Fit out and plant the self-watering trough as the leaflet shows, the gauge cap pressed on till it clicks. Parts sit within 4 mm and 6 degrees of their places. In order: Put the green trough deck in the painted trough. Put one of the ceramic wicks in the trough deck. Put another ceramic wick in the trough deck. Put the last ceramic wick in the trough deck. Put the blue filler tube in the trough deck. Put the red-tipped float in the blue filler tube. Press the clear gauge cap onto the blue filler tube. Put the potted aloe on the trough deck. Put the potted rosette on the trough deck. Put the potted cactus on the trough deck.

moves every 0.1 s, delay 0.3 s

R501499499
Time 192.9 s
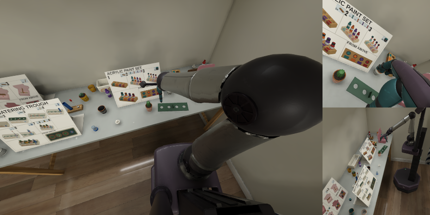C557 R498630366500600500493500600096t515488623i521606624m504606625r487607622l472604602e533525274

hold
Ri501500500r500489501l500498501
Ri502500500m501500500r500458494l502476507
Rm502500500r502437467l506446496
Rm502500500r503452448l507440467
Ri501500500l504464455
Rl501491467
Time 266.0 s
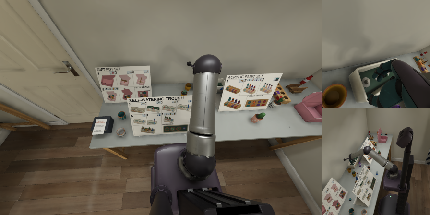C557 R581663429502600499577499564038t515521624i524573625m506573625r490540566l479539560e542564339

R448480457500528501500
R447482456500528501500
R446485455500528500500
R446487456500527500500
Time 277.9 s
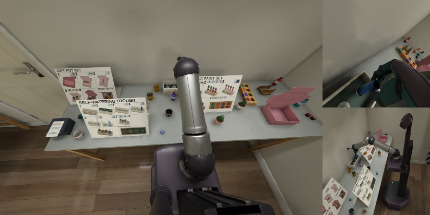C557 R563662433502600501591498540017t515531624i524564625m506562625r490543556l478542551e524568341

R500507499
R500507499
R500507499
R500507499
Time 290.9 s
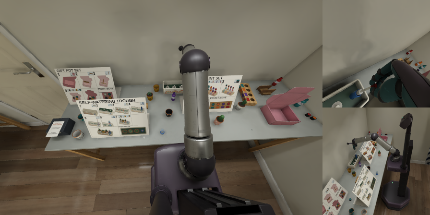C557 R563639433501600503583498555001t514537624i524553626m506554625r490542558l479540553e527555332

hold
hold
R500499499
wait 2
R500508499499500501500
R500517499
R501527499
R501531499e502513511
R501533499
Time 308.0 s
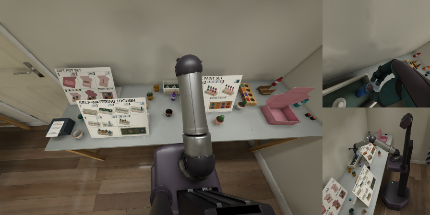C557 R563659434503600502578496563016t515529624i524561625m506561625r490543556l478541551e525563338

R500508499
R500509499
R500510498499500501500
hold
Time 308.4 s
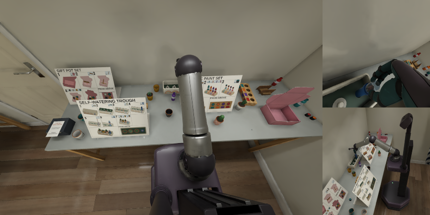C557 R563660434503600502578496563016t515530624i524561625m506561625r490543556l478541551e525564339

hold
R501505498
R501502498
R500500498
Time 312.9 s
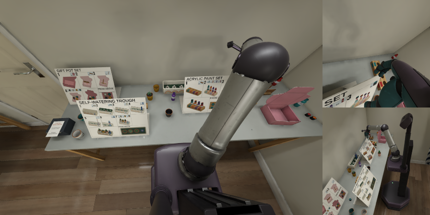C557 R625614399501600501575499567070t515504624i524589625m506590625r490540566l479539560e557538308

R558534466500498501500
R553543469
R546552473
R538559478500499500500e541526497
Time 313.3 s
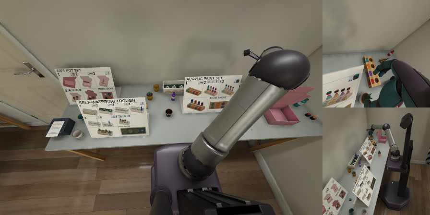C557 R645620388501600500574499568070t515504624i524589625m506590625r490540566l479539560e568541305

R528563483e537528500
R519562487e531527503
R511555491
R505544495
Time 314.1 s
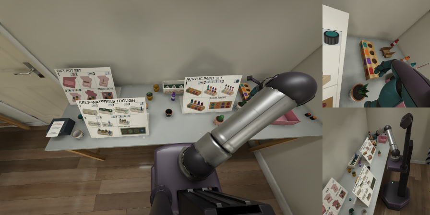C557 R663654378500600500572500569070t515504624i524589625m506590625r490540566l479539560e589556305

hold
hold
hold
hold
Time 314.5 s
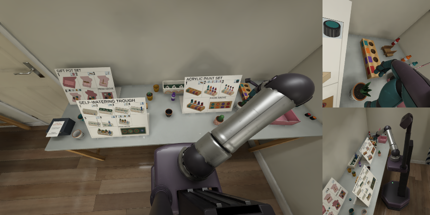C557 R663657378500600500572500569070t515504624i524589625m506590625r490540566l479539560e591558306

R498498499
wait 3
R499511498
R499525498
R499542498
R499550499
R499549499
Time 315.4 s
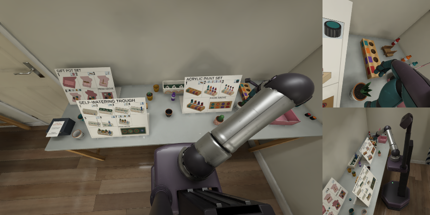C557 R663657378500600500572500569070t515504624i524589625m506590625r490540566l479539560e591558306

R499542499
R499531499
R499522499
R499513499
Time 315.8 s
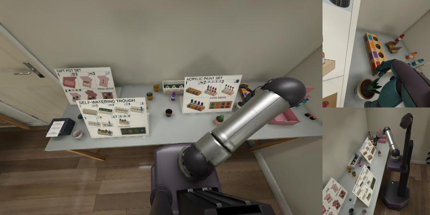C557 R663671378500600500572500569070t515504624i524589625m506590625r490540566l479539560e595565309

R499507499
hold
Rt500505500i500494500m500495500
hold
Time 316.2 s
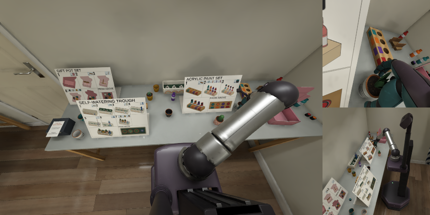C557 R663679378500600500572500569070t515504624i524589625m506590625r490540566l479539560e597570311

Rt500505500i500495500m500495500
Rt500504500i500495500m500495500
Rt500504500i500495500m500495500
Rt500504500i500495500m500495500
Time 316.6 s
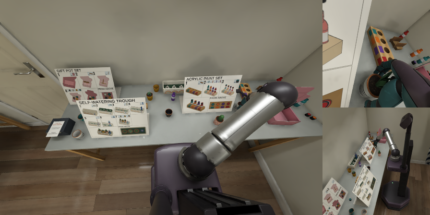C557 R663681378500600500572500569063t515508624i524585625m506586625r490540566l479539560e597570311

Rt500504500i500495500m500495500
Rt500504500i500501500m500495500
Rt500499500i500502500m500495500
Rt500504500i500497500m500498500r500500499
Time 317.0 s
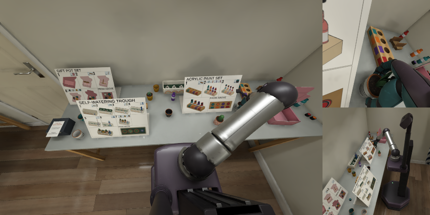C557 R663681378500600500572500569054t515512624i524580625m506581625r490540566l479539560e597570311

Rt500513498i499492499m500495498r500500497l500500498
Rt501522496i499489498m500492497
R499498499t501522496i499490498m500491497r500500497l501500497
R499492499t501522496i499488498m500489497r500500497
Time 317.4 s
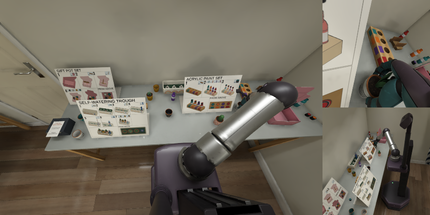C557 R663681378500600500572500569050t515513625i524579625m506577626r490540566l479539560e597570311

R499486499r500500497l501501498
R499478499r500500497l500500498
R499475499t502522496r500500497l500500498
R499480499
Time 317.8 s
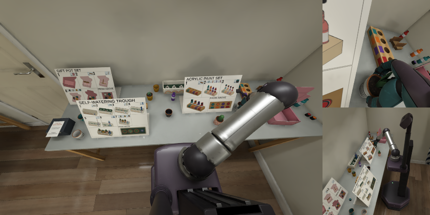C557 R663680378500600500572500569046t515515624i524577625m506577625r490540562l479540556e597570311

Rr500501497l500501498
hold
R500497500
Rr499501499l500501498
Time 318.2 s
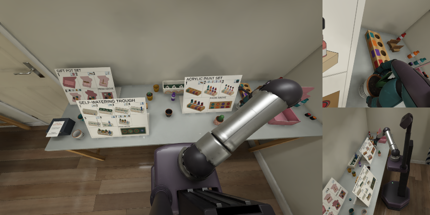C557 R663674378500600500572500569046t515515624i524576625m506576625r491540559l479540554e595566310

hold
R499496499
R498482499r500502499
R497464499
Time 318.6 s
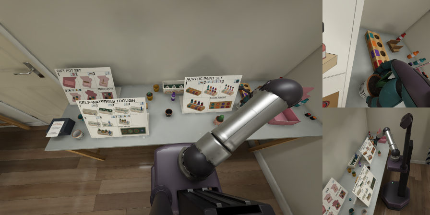C557 R663673378500600500572500569046t515515624i524576625m506576625r490542557l478541551e595566310

R493444500
R489433502500499500500
R483427504
R478425506500498500500
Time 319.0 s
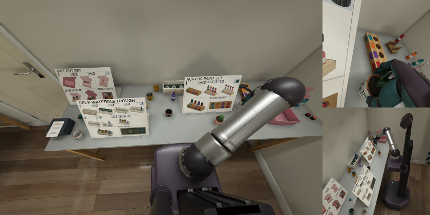C557 R663668378500600500572500569046t515515624i524576625m506576625r490543556l478542551e594563309

R471426508
R466429509500498500500
R460432512500498500500
R456436514500498500500
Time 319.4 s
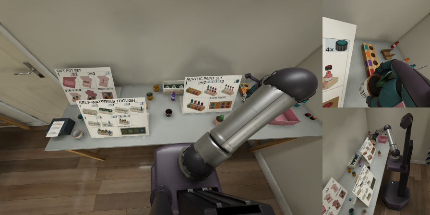C557 R658646379500600500572500570046t515515624i524576625m506576625r490543556l478542551e586552305

R450440516500498501500
R446444517500498501500
R442449518500498500500
R439453519500498500500
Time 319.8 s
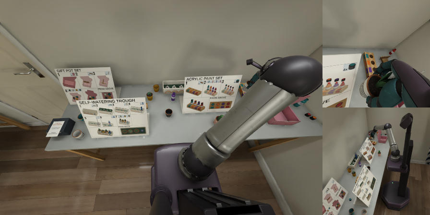C557 R646625384501600500570499571046t515515624i524576625m506576625r490543556l478542551e574542302

R436459521500498500500
R434463521500498500500
R432468522500498500500
R430472523500498500500
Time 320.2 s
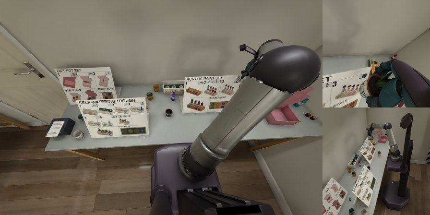C557 R628610390500600500569500573046t515515624i524576625m506576625r490543556l478542551e562535299

R429477523500498501500e478494497
R427481524500498501500
R427486524500498501500
R426491524500498500500
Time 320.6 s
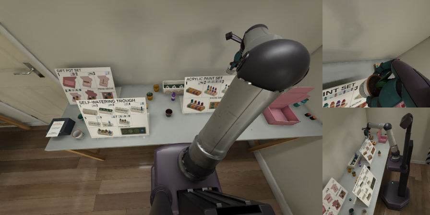C557 R608600397500600500567499574046t515515624i524576625m506576625r490543556l478542551e552532297

R426496525500498500500
R426500525500497500500
R427506525
R427511524
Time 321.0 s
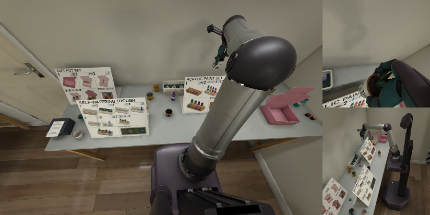C557 R585596405500600500566500575046t515515624i524576625m506576625r490543556l478542551e545531297

R428517523500498500500t503522496
R429522523
R432528523500497500500
R435534522
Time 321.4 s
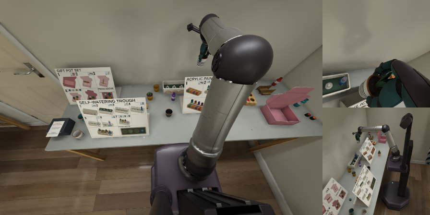C557 R562598413500600500564500577046t515515624i524576625m506576625r490543556l478542551e539532301

R438540521501497501500
R442545519
R447552517501498501500e479523530
R452557515500498500500e479525531
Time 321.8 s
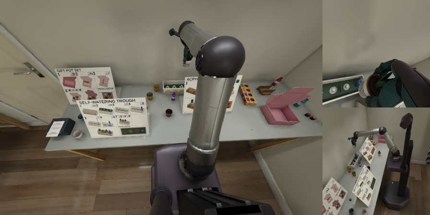C557 R541607420500600500562500578046t516515624i524576625m506576625r490543556l478542551e533536309

R458563514500498500500
R465566512500498500500
R472570509
R479572506
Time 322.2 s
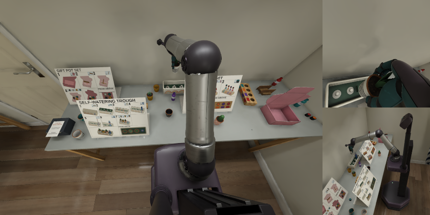C557 R526621425500600500560500580046t516515624i524576625m506576625r490543556l478542551e526542318

R486569503
R491563502t500523496m500490498
R496552500
R499539500
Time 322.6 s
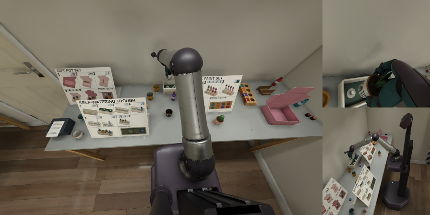C557 R515645429500600500559500581046t516515624i524576625m506576625r490543556l478542551e519551327

R501524499
hold
hold
R501500499
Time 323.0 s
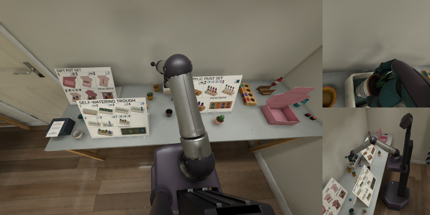C557 R514661430500600500559500581046t515515624i524576625m506576625r490543556l478542551e514560333

hold
hold
hold
hold
R502499499
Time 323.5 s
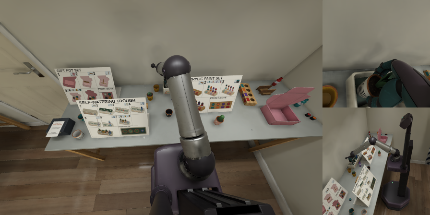C557 R513664430500600500559500581046t515515624i524576625m506576625r490543556l478542551e513561334

hold
R503499499
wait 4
R501500500
R501501501499500499500
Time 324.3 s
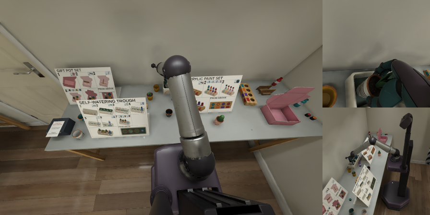C557 R514664430500600500559500581046t515515624i524576625m506576625r490543556l478542551e513561334

R501503502
R501505501
R501506500
R501507499
R501506499
R501507499
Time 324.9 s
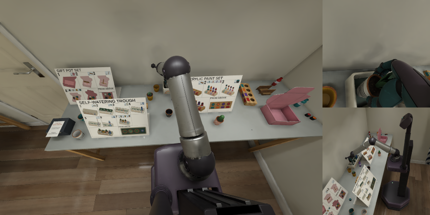C557 R514665430501600499559500581046t515515624i524576625m506576625r490543556l478542551e513563335

R501507499t502522496m500489497
R501507499
R501507500
R501506500e502505504
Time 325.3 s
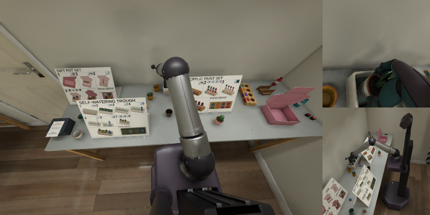C557 R514668431501600499559500581046t515515624i524576625m506576625r490543556l478542551e512564336

R501506499
R501505499
hold
R501501499
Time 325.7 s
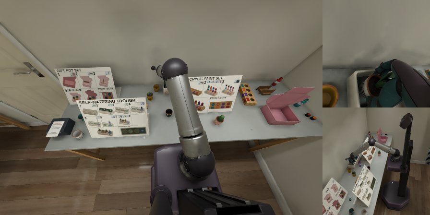C557 R514670431501600499559500581046t515515624i524576625m506576625r490543556l478542551e512565336

hold
hold
Rt501516497i499492499m500492498
Rt500505500i500498500m500498500
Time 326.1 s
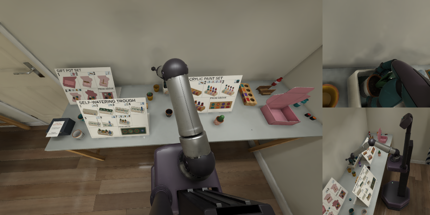C557 R514672431501600499559500581046t515515624i524576625m506576625r490543556l478542551e512566337

Rt500499500i500501500m500501500
Rt500497500i500503500m500503500
Rt500495500i500505500m500506500
Rt500492500i500509500m500509500r500499502l500499501
Rt500495500i500506500m500507500r500498506l500498505
R501499499t500498500m500503500r500498504l500499504
Rr500498506l501499506
Rr500499505
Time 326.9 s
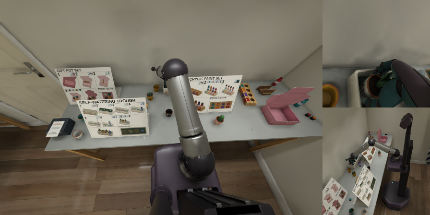C557 R514672431501600499559500581056t515510624i524581625m506582625r490543556l478542551e512566337

Rl501499504
Ri499500500r500500502
Rl500500501
hold
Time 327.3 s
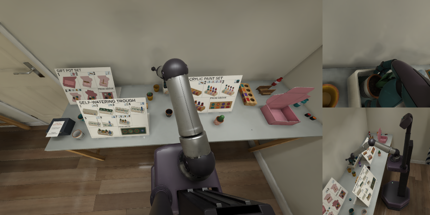C557 R514672431501600499559500581064t515507624i524586625m506586625r490540564l479539558e512566337

hold
R501485499
R501470499
R501450499
R500439498t500498500i500503500m500503500
R497437497500502500500
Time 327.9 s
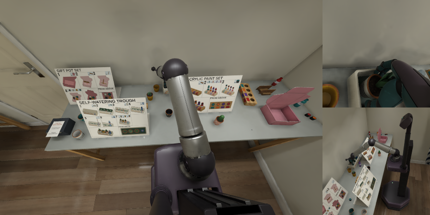C557 R514672431501600499559500581064t515507624i523586625m506586625r490540566l479539560e512566337

R492443493500505500500t500498500
R479456485500510500500
R465469475500515500500e481490483
R452483467500518500500
